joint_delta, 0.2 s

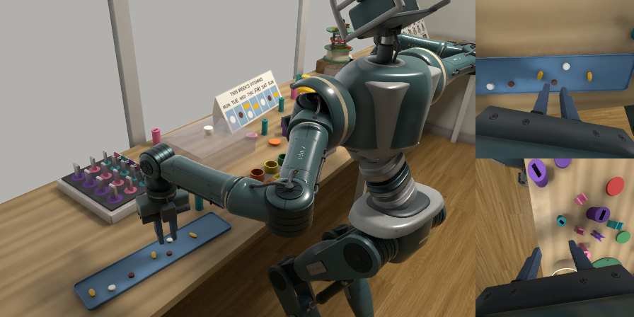R joints 86 97 -76 125 -84 98 -81, 301 -415 152, 0 0 -100, 94 34 0, 54. L joints 103 130 -102 112 -98 91 -27, 151 583 60, 1 -1 -100, -18 -98 1, 21. Torso joints 314. Base. Camera -516 896 685, 68 -54 -50, -62 -79 0

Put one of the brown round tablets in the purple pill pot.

L498501493500493491501500 B500500500
